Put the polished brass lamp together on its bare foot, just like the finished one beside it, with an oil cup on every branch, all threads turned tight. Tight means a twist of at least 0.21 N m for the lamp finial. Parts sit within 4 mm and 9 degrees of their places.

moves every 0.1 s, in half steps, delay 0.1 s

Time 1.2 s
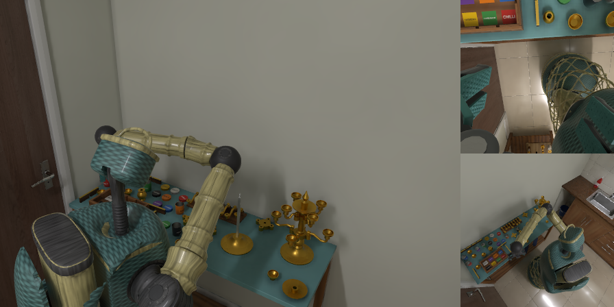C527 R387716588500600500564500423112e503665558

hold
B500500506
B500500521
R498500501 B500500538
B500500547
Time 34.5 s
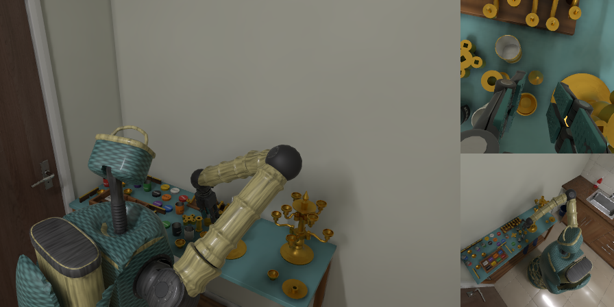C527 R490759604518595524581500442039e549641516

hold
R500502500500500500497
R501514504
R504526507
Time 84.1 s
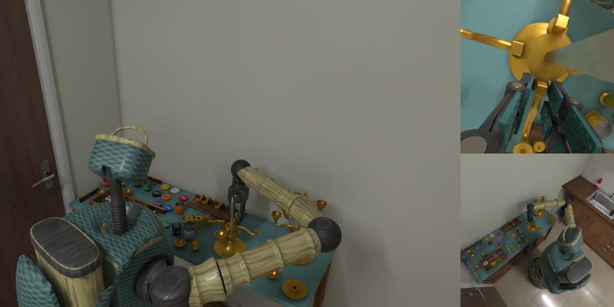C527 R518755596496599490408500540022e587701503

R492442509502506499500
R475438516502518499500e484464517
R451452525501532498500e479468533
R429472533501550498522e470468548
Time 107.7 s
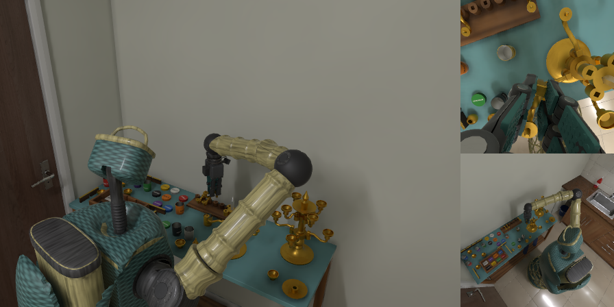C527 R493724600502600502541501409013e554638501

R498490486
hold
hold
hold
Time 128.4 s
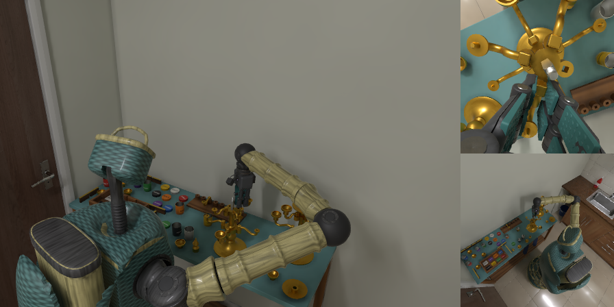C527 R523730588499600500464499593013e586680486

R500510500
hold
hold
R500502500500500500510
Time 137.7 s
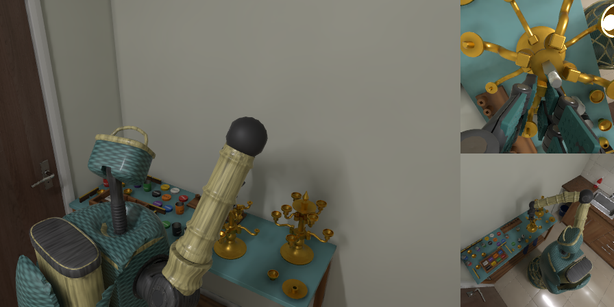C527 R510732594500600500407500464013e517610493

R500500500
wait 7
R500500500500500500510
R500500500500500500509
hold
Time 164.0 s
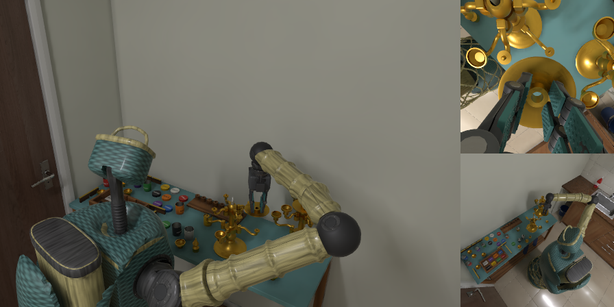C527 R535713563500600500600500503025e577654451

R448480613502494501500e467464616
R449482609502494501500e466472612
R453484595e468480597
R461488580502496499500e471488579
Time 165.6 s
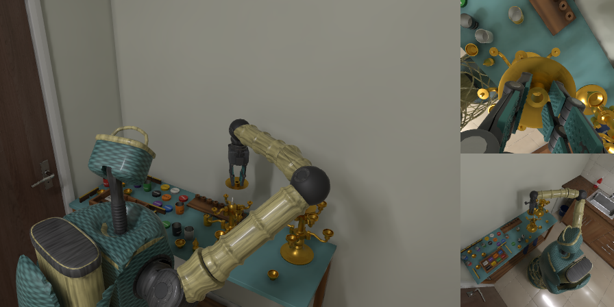C527 R517707596500600500599500510025e565644486

R482514445
R489524468
R495528489
R499526498
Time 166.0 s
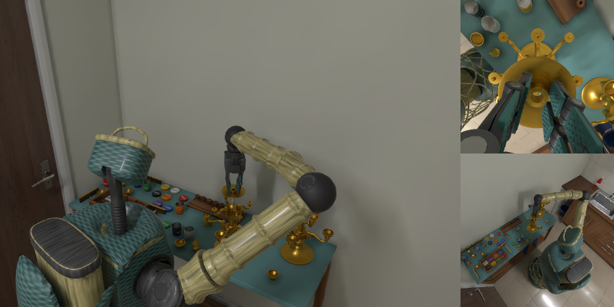C527 R513710585500600500599500510025e567644479

R499524498
R499524498
R498524501e508514506
R499524502
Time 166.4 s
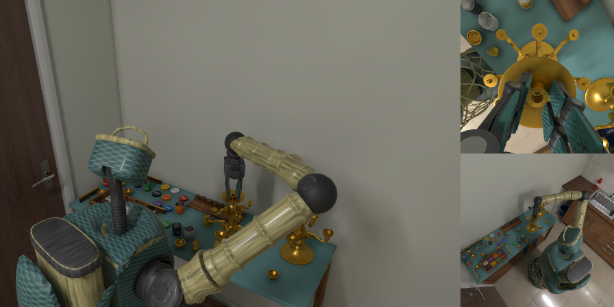C527 R513716584500600500599500510025e568645479

R500522500
R499516498
R498508499
hold
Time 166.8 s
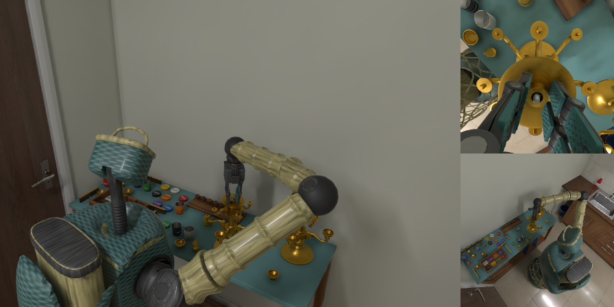C527 R513721584500600500599500510025e569647480

hold
R501500502500500500510
R500500500500500500507
hold
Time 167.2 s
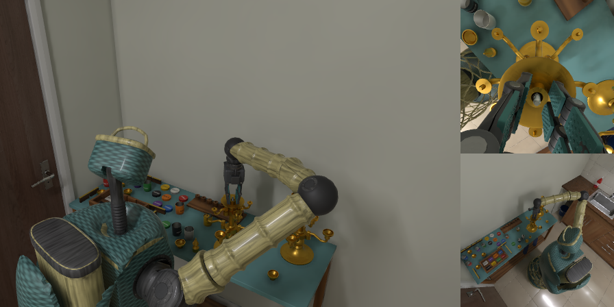C527 R513722585500600500599500510032e569648480

R498500501
R498498501
R500486500
R498472501
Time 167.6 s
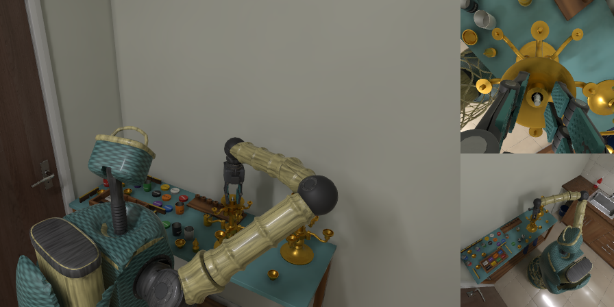C527 R513721585500600500599500510032e569647480

R487456504500502500500e490484501
R469448509500506500500e480476510
R444466516500514500500e466466527
R419490522500522500506e455462545
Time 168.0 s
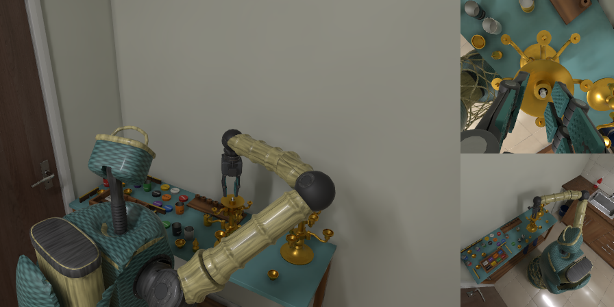C527 R509712586500600500600500507032e567644481

R399518519500530500500e447460555
R395540512500534500500e444464558
R408566500500538500500e451470552
R423584487501538502500e459478543
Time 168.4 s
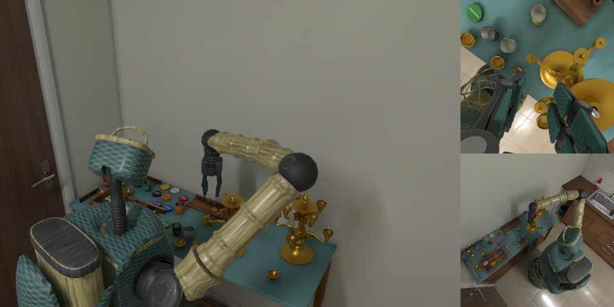C527 R488717589501600500599499484038e556635492

R443598475501536502500e468486534
R459606466501534502500e476494532
R472610462501530502500e480498531
R479606462501528502500e479498533
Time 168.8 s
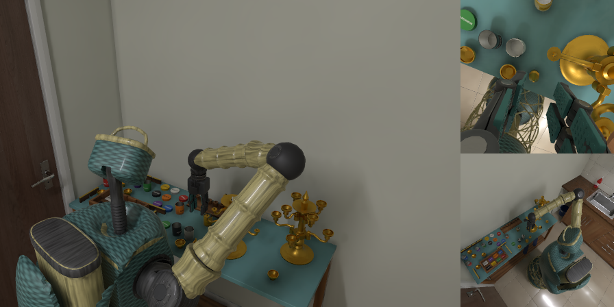C527 R477739584501600500591500459038e548632500

R482592466500524500500e479500533
R486574473500518500500
R491550482501512502500
R495530489501508502500
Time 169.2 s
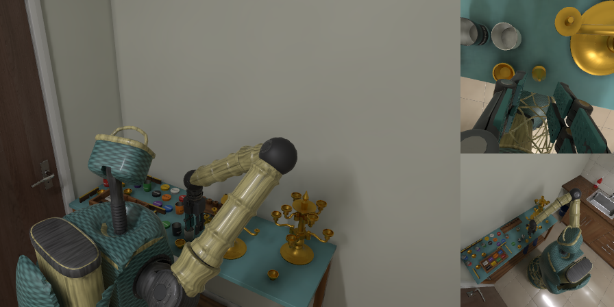C527 R473757578500600500584500445038e543631508

R498514492
hold
hold
hold
R504510507
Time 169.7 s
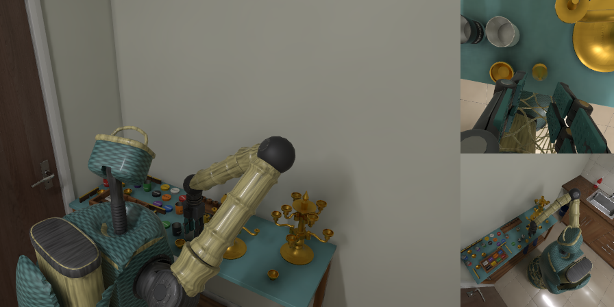C527 R473760577500600500582500443038e541631509

R508522512
R508540512e500518529
R507554508e497520538
R503560503e491520542
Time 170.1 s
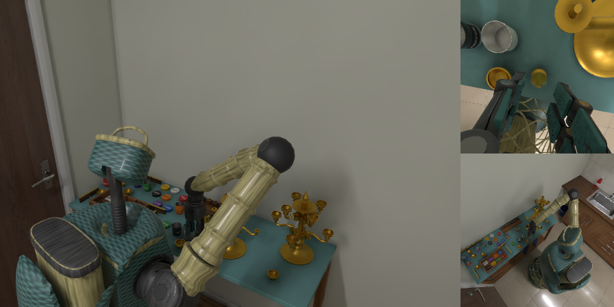C527 R474765579500600500582500443038e541633513

R500558500e489518541
R498550499e487516535
R500544500e488514531
R500538500e489512526
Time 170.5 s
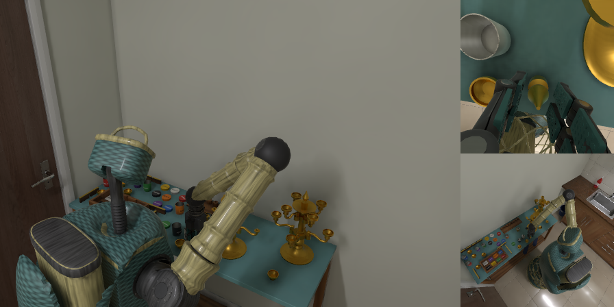C527 R475777579500600500582500443038e540637522

R500532500e492512523
R499522498e494508516
R500510500e496504507
R500502500e496500501
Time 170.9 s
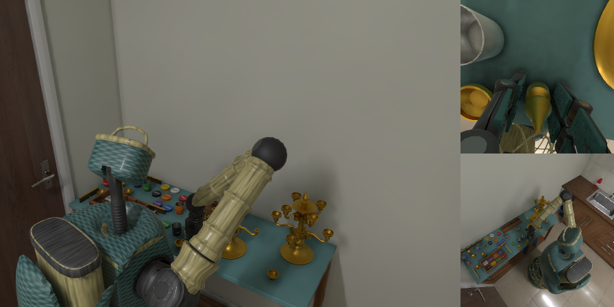C527 R475784579500600500582500443038e538640527

R500500500500500500461e498500501
Re501502502
hold
R498502501
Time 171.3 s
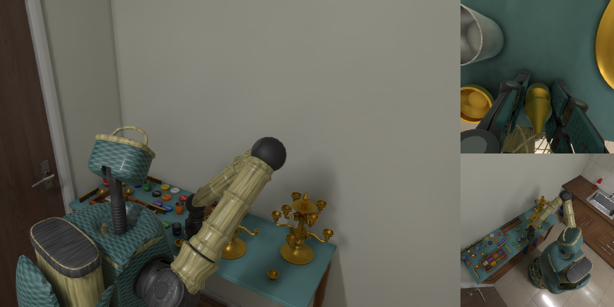C527 R475785579500600500582500443026e538640527

hold
R498496501
R500490500
R500480500
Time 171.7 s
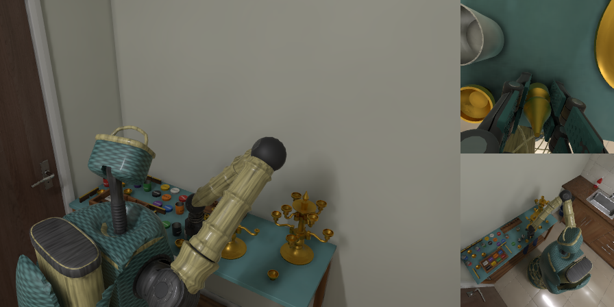C527 R475784579500600500582500443026e538640527

R500470500
R500452500e511486468
R500434500e516482456
R502410499500496500500e521476438
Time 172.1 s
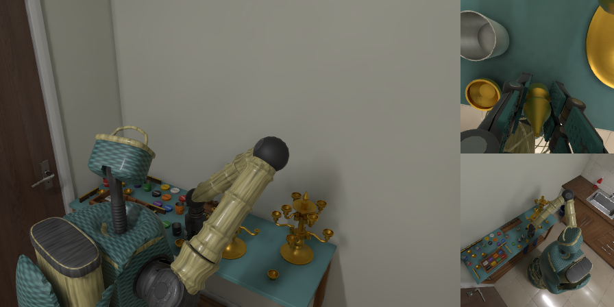C527 R475776579500600500582500443026e539637522

R503394497500488500500e527478428
R508392491500466500500e541492426
R513402486500442500500e553510432
R517422480500426500500e560526443
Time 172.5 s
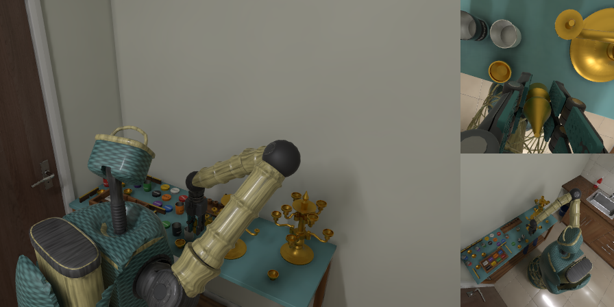C527 R476755578500600501591500458026e545633507

R519440478498416501500e561538453
R519448478498412501500e559542460
R519450478500412500500e554542463
R520448477500412500500e550540465
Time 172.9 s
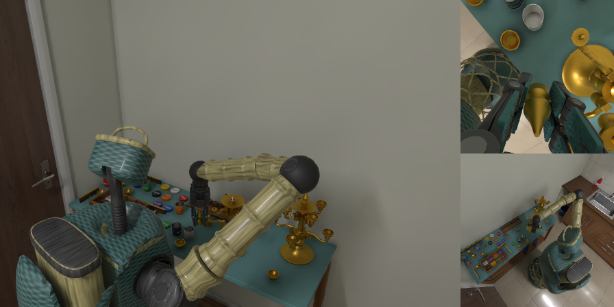C527 R480741573499600500598500518026e558640496

R520450477499410498500e545542468
R521450479499410498500e541542469
R519452480500412500500e538540472
R522454483500412500500e536540475
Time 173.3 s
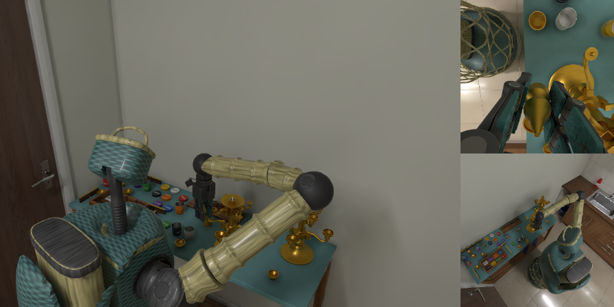C527 R484731568500600501566500575026e568648488

R528456488500412500500e534542480
R531460493498412501500e531544485
R533464499498412501500e530544489
R537468504500412500500e527544492
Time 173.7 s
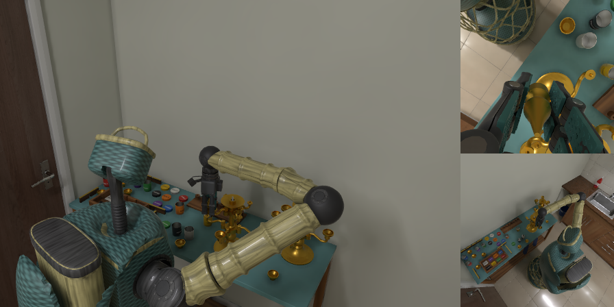C527 R490721565499600500507500600026e576657483

R542472507499412498500e526544495
R545474512499412498500e526544497
R547478518500412500500e523546501
R550480521500412500500e523548501
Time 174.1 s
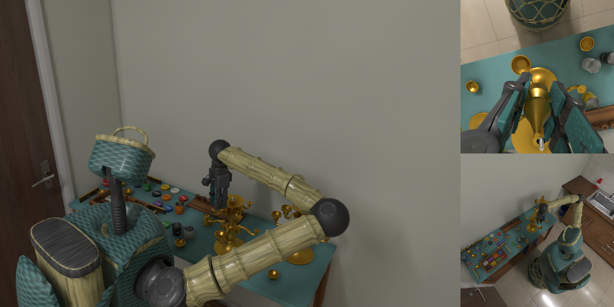C527 R500715567500600500445500583026e582667481

R552482520502412499500e520548503
R552482520502412499500e518544503
R550482521499414498500e513532502
R543484519499426498500e502500491
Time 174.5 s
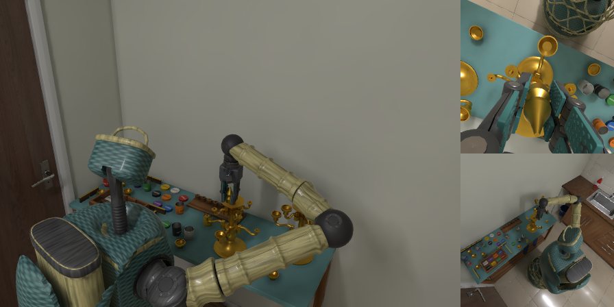C527 R511712571499600500405499532026e586678481

R534486515500440500500e499490488
R522488510502458499500e502500493
R514496506502474499500
R507500504500488500500
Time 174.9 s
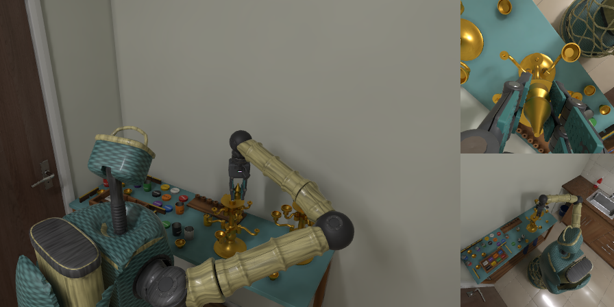C527 R518709574500600500400500493026e587678480

hold
hold
hold
R493498510
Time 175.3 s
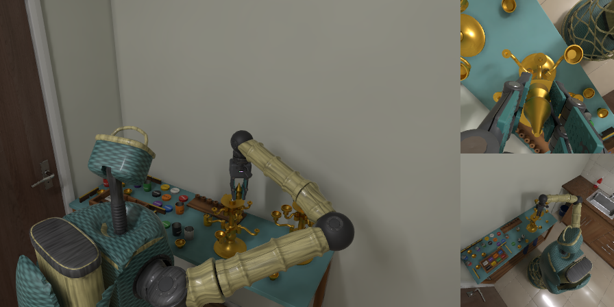C527 R518709574500600500401500490026e587679480

R486500523
R476502540
R472506548e486496552
R480516537e491506542
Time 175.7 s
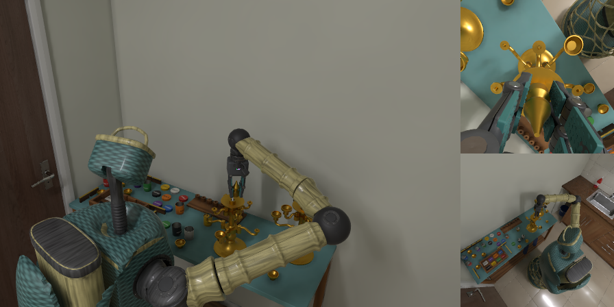C527 R515710580500600499401499490026e585678485

R489526520
R495526506502500499500
R498522501
R498518501
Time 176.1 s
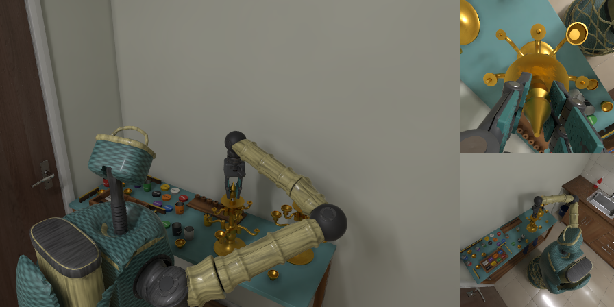C527 R513715584500600500401500490026e584679491

R500516500
R498510499
R498502499
hold
